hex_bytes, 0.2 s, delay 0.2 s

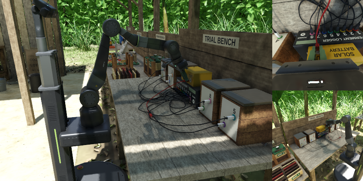R 299 347 1303, 43 90 7, -17 0 99, 12. Base. Camera 512, -1 30 95, 100 3 0

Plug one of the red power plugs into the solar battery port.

7EB800809800800800FFF7FB800800
